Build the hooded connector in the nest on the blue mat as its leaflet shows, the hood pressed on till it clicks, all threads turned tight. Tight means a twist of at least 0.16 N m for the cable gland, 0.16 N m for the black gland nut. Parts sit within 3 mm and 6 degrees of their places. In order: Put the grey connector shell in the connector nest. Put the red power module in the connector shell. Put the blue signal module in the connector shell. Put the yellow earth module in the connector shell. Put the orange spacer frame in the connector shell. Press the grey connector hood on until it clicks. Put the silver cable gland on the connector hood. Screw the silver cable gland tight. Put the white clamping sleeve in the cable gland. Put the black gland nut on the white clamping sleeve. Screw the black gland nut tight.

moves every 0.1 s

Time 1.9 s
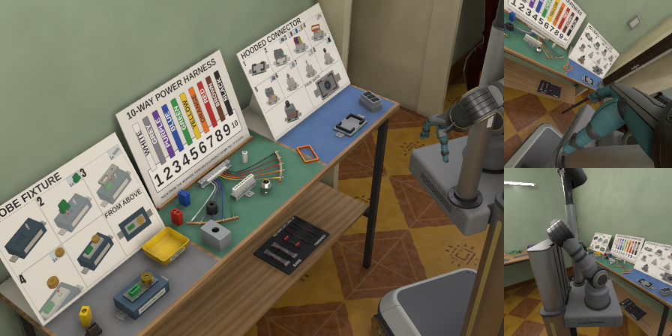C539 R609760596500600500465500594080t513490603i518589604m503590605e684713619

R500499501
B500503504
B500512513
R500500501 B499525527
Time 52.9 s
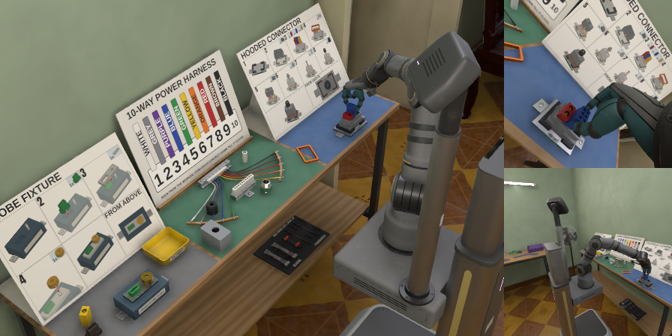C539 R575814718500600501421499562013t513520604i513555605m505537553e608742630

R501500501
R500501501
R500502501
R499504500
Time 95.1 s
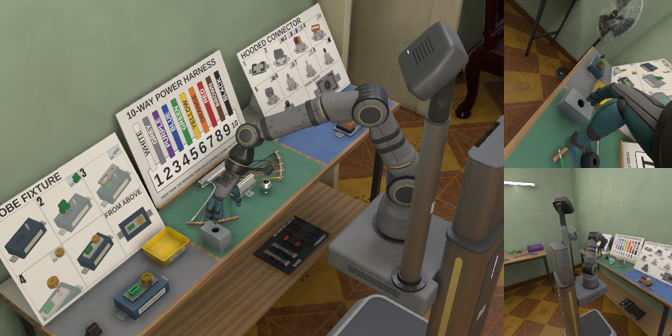C539 R478815597501600501429501429072t513497605i518582606m503581606e568742613

R479509476499492501500
R488506488499496501500
hold
hold
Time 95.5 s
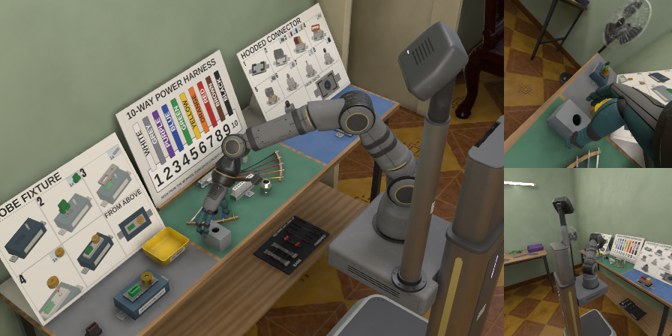C539 R472818590500600500435500424072t513497605i518582606m503581606e561746613

hold
R501499502500500500500
hold
hold
R500500501
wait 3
R500505500t500501500i500498500m500498500
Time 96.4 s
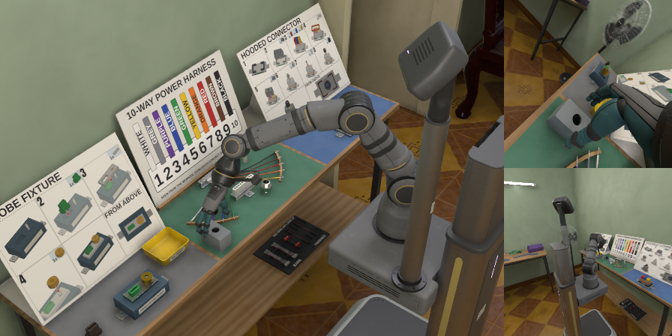C539 R472818590500600500435500424072t513497605i518582606m503581606e561746613

R500512500t500504500i500496500m500496500
R500520500m500495500e494504498
R500522501t500503500i500497500m500495500
R500520501t500503500i500497500m500495500
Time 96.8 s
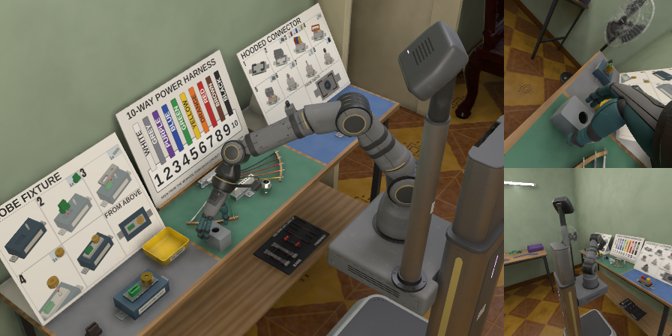C539 R472824590500600500435500424063t513501605i518578606m503577606e560747613

R500514501t500503500i500497500m500495500
R501508501t500503500i500497500m500495500
Rt500503500i500497500m500495500
Rt500503500i500497500m500495500
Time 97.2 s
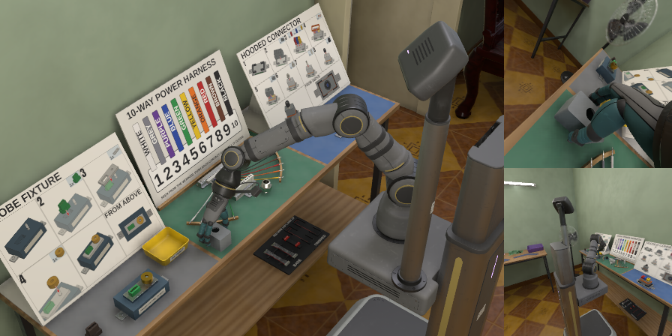C539 R472827590500600500435500424055t513504605i518574606m503571606e558748613

Rt500503500i500497500m500495500
Rt500503500i500496500m500495500
Rt500503500m500494500
Rt500503500i500496500m500494500
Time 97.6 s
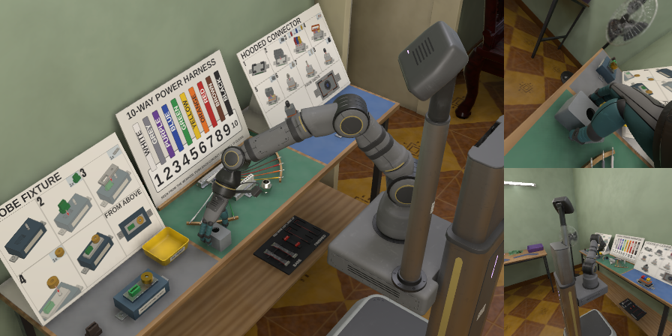C539 R472827590500600500435500424047t513507605i518570606m503565606e558748613

Rt500503500i500496500m500500499
Rt500499500i500495500
Ri500495500
Ri500495499m500501500
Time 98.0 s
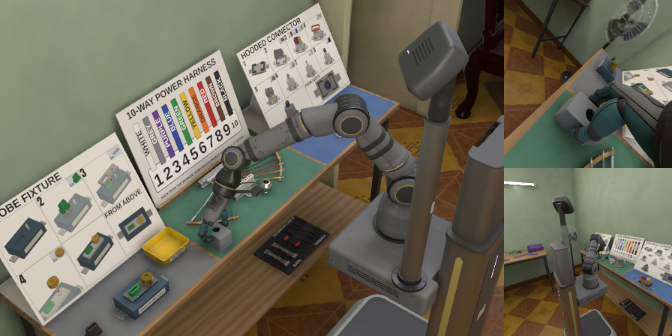C539 R472827590500600500435500424044t513508605i518565606m503564605e558748613

Ri500494500
Ri500499500
Rt501513499i500492499m500496500
Rt502527495i499485496m500492498
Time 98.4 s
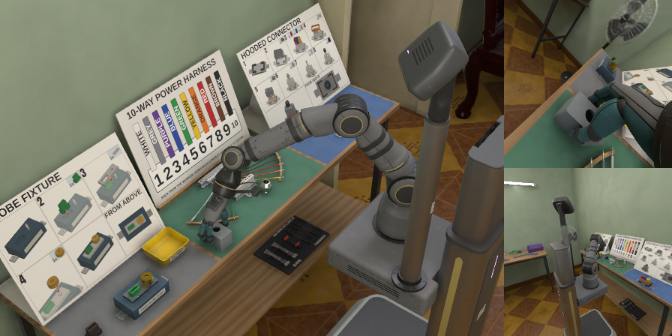C539 R472827590500600500435500424042t513508605i518562606m503564605e558748613

Rt503535491i499479493m500489497
Rt502532491i499478492
Rt503534490i500474492m501487497
hold
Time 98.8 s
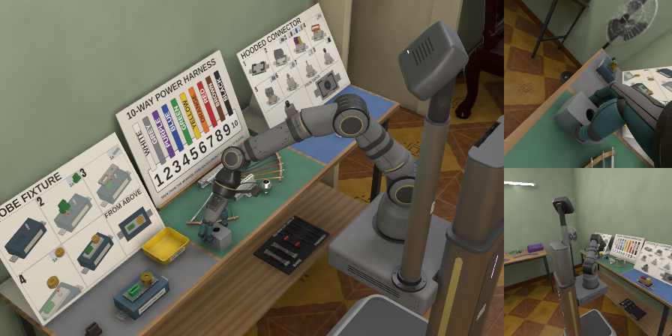C539 R472827590500600500435500424038t513511605i518561605m503562605e558748613

hold
hold
R502488502500501500500
R505477506500502500500
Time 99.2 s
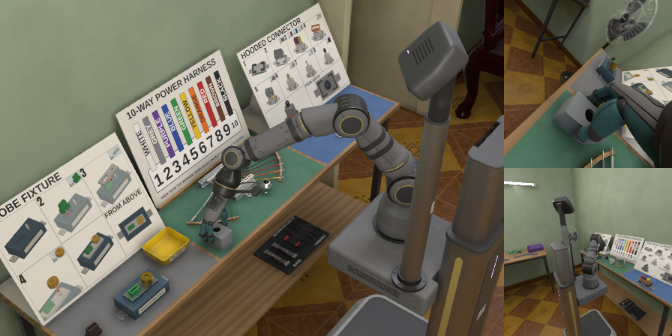C539 R472827590500600500435500424038t512510605i521559606m505561605e559748613

R517469520500507500500
R529470536500512500500t505536489i496477491m499489496
R539475548500516500500
R542480553500518500500
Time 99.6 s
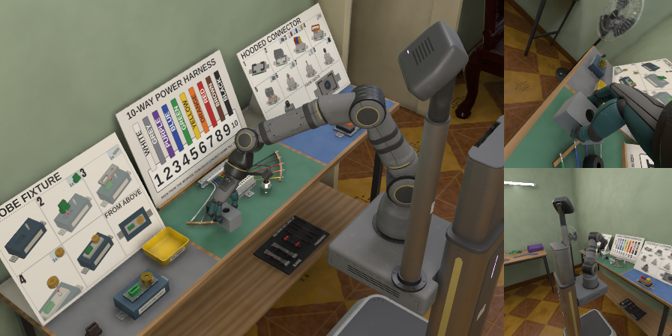C539 R481817600500600500426500433038t513510605i519560606m504561605e571741614

R544484555500519500500
R545487556500519499500
R546489556500519499500
R545490556500519499500
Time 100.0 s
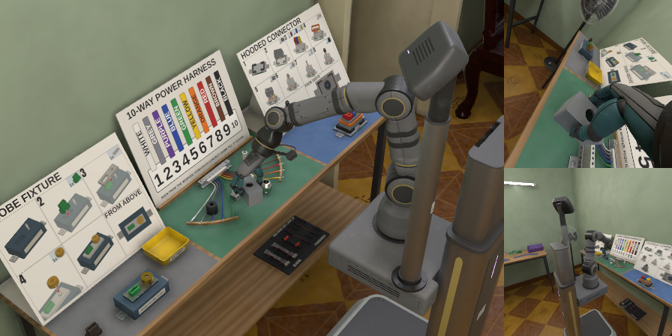C539 R496812620499600500412499452038t514510605i518560606m503561605e587735614

R545491556500520500500
R545492556500520499500
R545493556500519499500
R545494556500519499500
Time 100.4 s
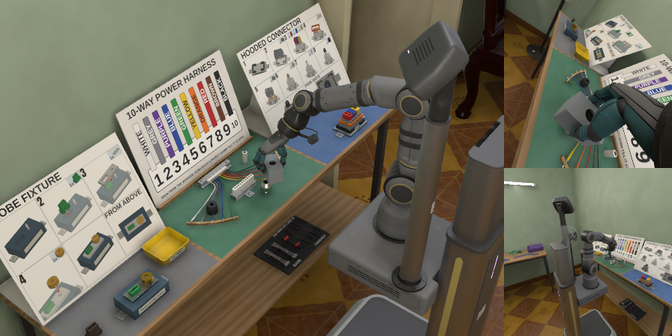C539 R512809639499600500403499474038t514510605i518560606m503561605e599734611

R545494556500519499500
R546495557500520499500
R546495557500520499500
R546496557501519499500
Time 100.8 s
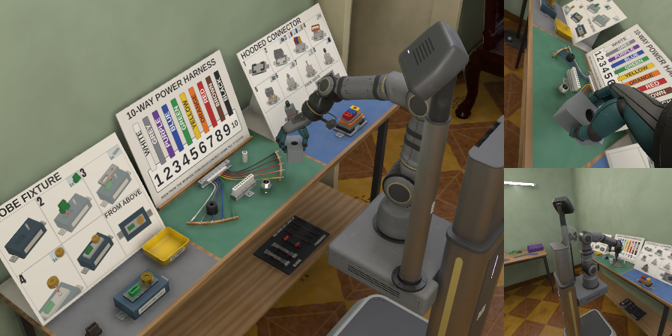C539 R528807659499600499400499498038t514510605i518560606m503561605e605735609

R545496557501519499500
R545497557501519499500
R545497557500520500500t502535489
R545498557500520500500
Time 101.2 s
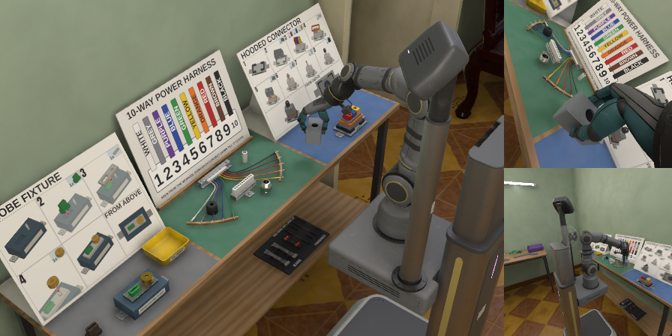C539 R543806679499600500402500521038t514510605i518560606m503561605e604734611

R546499556500520499500
R546499556501520499500
R545500556501519499500
R544501555501519500500
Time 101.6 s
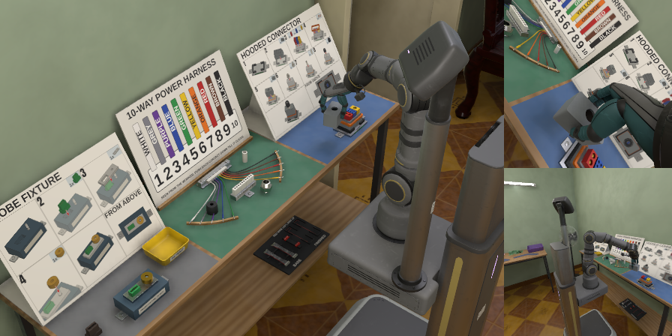C539 R560806699500600500410500544038t513510604i518560606m503561605e598735617

R541503552500518500500
R537505545500516500500
R526510533501511499500
R516513520501507499500
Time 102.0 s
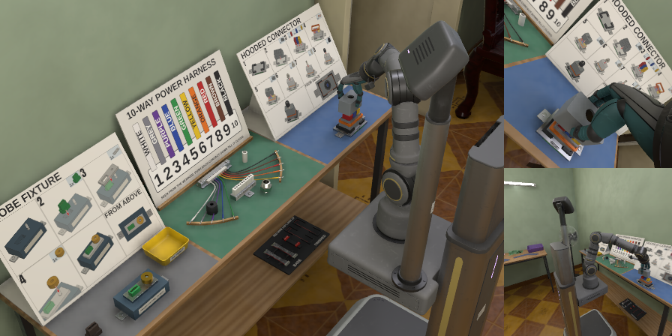C539 R572807714499600499420500560038t513510604i518560606m503561605e592737628

R506511509
hold
hold
hold
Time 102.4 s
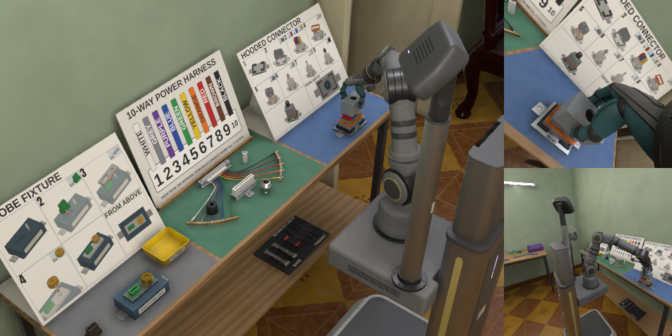C539 R574810718500600500422500563038t513510604i518560606m503561605e591738630

Rt501536490
hold
hold
hold
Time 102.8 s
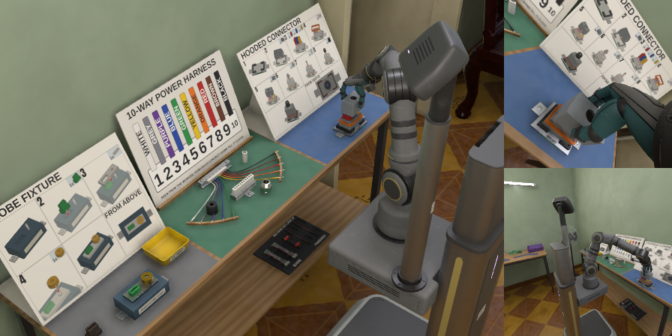C539 R574810718500600500422500563038t511510604i518560605m503561605e591738630

hold
hold
R499501501500501500500
R497503501t505536490
R497505501500501501500
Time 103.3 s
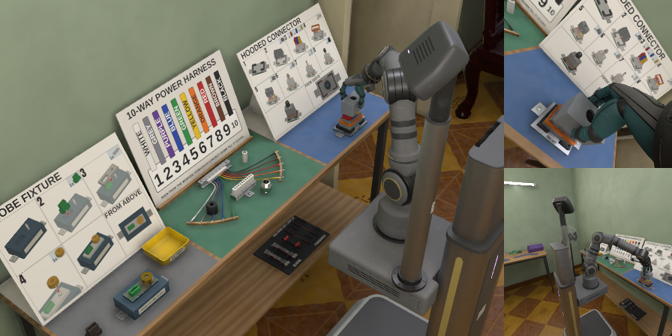C539 R574811718500600500423500563038t511510604i518560605m503561605e591738630

R498505500
R500506500
R500506500
R500506501
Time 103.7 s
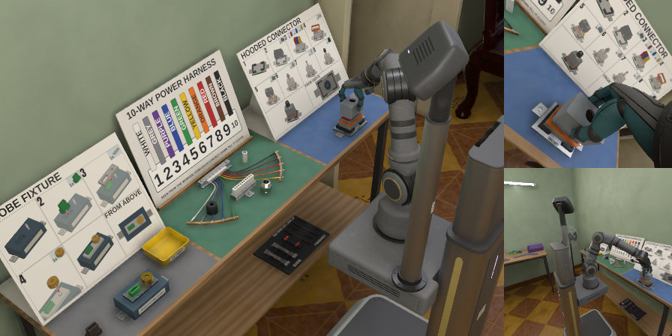C539 R574813718499600500423499564038t512510604i518560605m503561605e590738631

R500506501
R500506500
R500506500
R500506500
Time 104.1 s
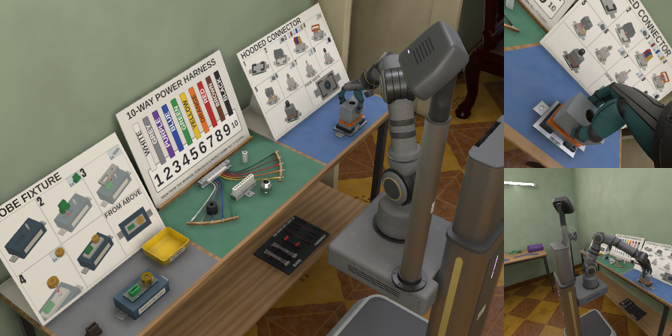C539 R574815718499600500423499564038t512510604i518560605m503561605e590738631

R500506501
R500506500
R500507500
R500507500
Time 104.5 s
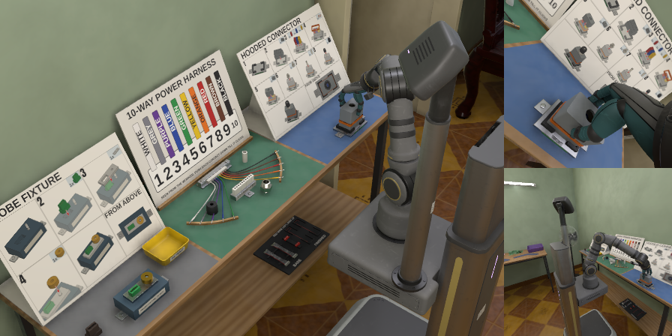C539 R574818718499600500423499564038t512510604i518560605m503561605e589739632

R500507500
R500508500
R500510500e494503503
R500510500e494503503
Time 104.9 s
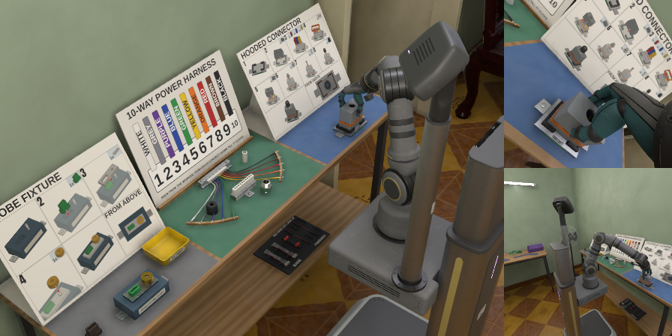C539 R574818718499600501423499564038t512510604i518560605m503561605e589739633

Re496502503
R500507500
R500506500
R500504500
R500503500
R500501500
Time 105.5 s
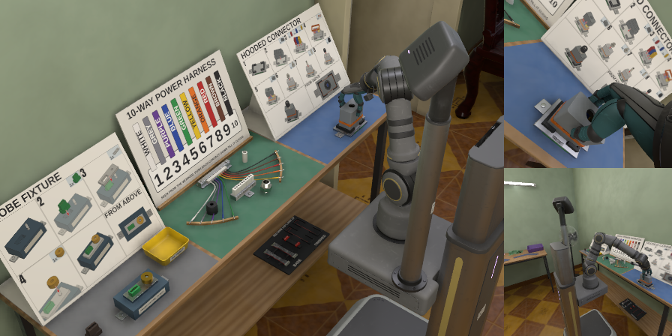C539 R574818718499600500423499564038t512510604i518560605m503561605e588739633

R500500500
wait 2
Rt502528494i499482495m500492498
R500500500500499500500t501510499i500494499m500497499
R500500500500500500500t500499500i500501500m500501500
R500497500t500499500i500501500m500501500
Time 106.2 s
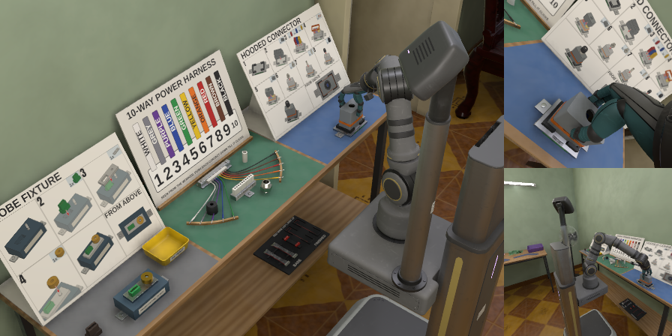C539 R574818718499600500423499563040t512509604i518561606m503562605e588739633

R500484500t500498500i500501500m500502500
R500471500t500498500i500502500m500502500
R500465500t500496500i500507500m500505500
R500470500t500494499i500513499m500510500
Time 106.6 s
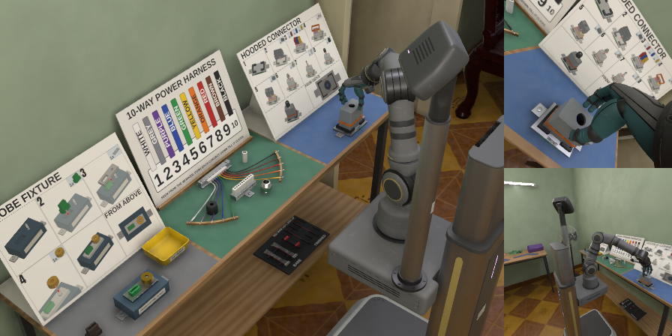C539 R574812718499600500423499564045t512507604i518564606m503564605e590738630

R500481501t501490499i500516499m500515500
Rt501493500i500512500
Ri500506500
Rm501503500
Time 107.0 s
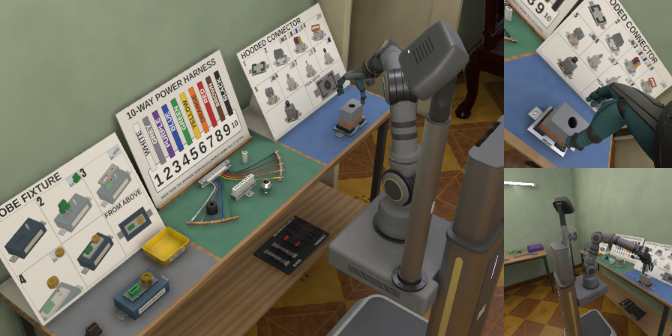C539 R574805718499600500423499564070t513497604i518581605m503579605e591737628

Rt500501500
hold
hold
R499501500
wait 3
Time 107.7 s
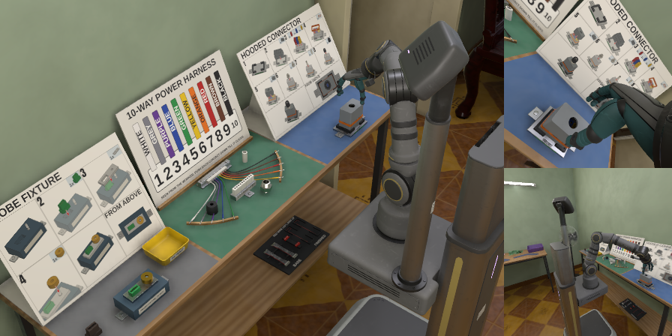C539 R573806718499600500423499564070t513498604i518581605m504580605e591737628

B500499500
B501490500
B502478500
B503469500
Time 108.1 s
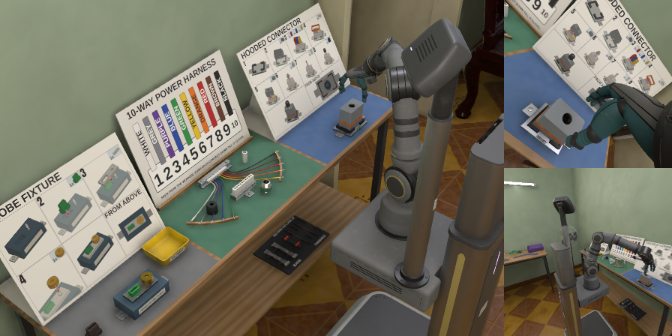C539 R577806722499600500423499564070t513498604i518581605m504580605e593737632

B502472500
B501485500
hold
hold
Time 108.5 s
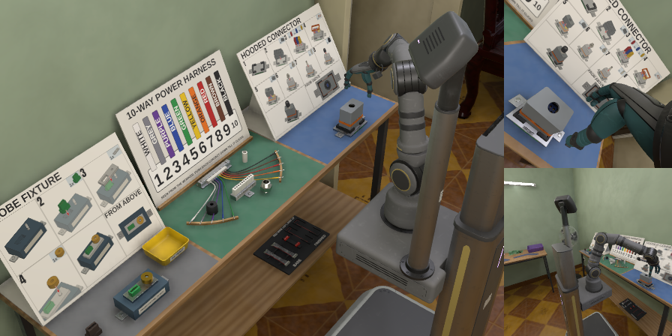C539 R580806727499600500423499564070t513498604i518581605m504580605e597737638

hold
hold
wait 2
Rm500499500
Rt500498500i499503500m500488498
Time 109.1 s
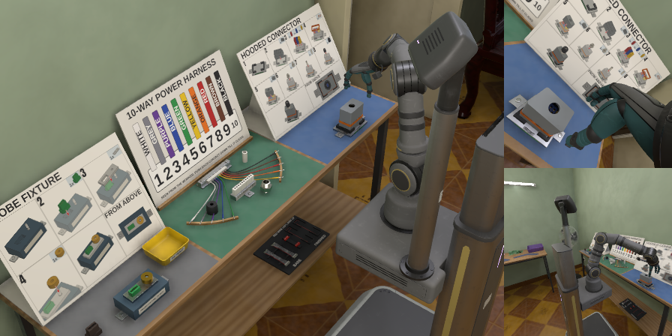C539 R580806727499600500423499564069t513498604i518581605m504580605e597737638

Rt500495500i497506500m500467485
Rt500492499i496507499m501462469
Ri496505499m501471461
Rt500496499
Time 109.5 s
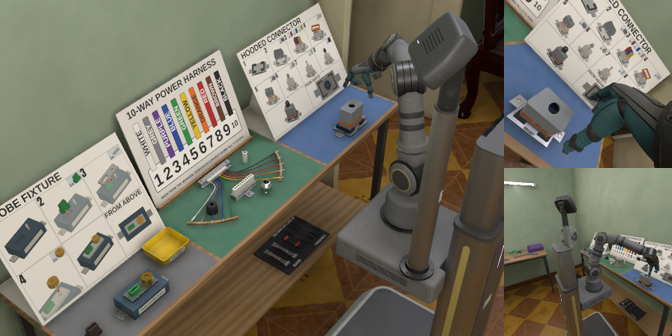C539 R580806727499600500423499564060t513491603i514588604m505538570e597737638

hold
hold
hold
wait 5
R493500492500496500500t500508502i500497501
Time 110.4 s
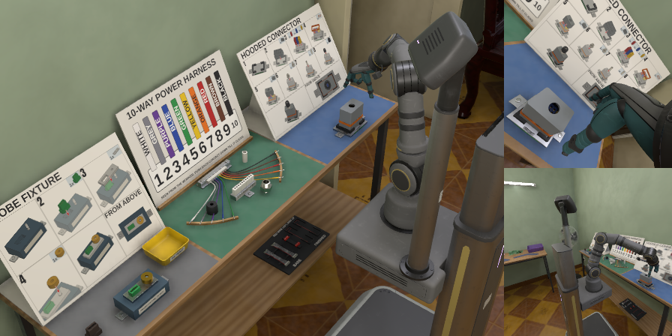C539 R580806727499600500423499564060t513490603i513587604m505537563e597737638

R484499483500491500500t500510501i500491501
R472500470500485500500t500509501i500488501
R464501460500480500500t500506500
R459502453500477500500t500505500
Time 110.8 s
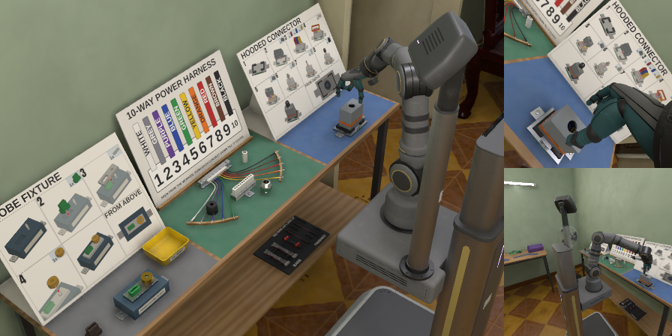C539 R570806716499600501412499548043t513500604i513575606m505537563e600736633

R457502450500476500500t500507501i500502500m500500499
R456503450499475500500t500519499i500489500m500500498
R455504450499475500500t500504500i500497500m501500500
R455505450499475500500t501513499i501485499m500500498
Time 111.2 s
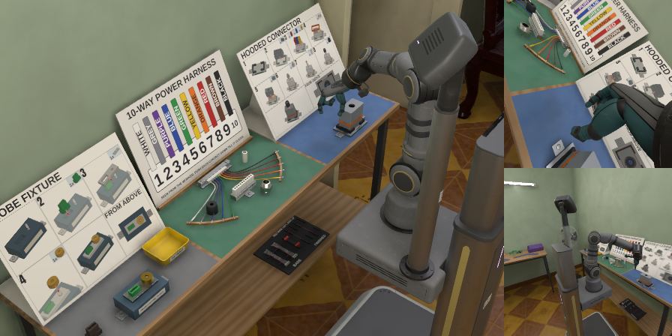C539 R554807698499600500402499519028t513512605i513569606m505537562e604735626

R455505450500475500500t500493500i500505499m500500501
R456505450499475500500t500492500i500507499
R456505450499475500500
R456506451499476500500
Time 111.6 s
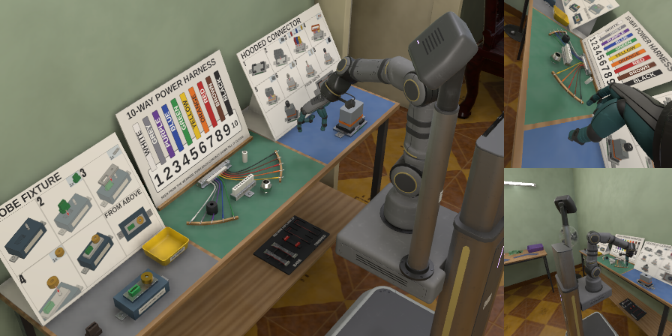C539 R539809679500600500401500488037t513506605i513574605m505537562e605734624

R456507451500476500500
R456508451500476500500
R456508450500475500500
R456510450499475500500
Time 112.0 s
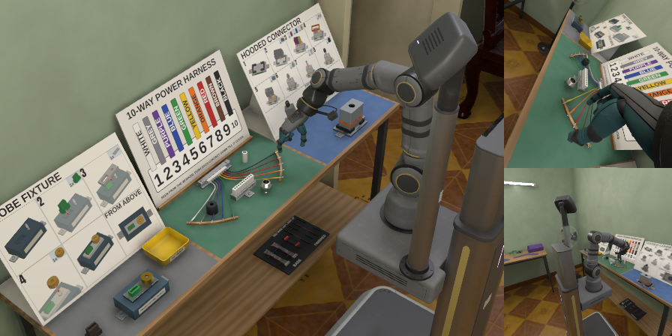C539 R523812661501600501409501459038t513504605i513575605m505537562e599735625

R457511451499476500500
R460513455499478501500
R465514460500480501500
R474515470500485501500
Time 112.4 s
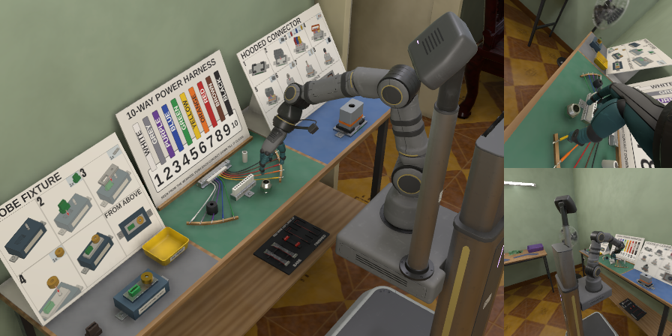C539 R509817645501600500423501436038t513504605i513575605m505537562e589737627

R482515481500490501500
R491510491
hold
hold
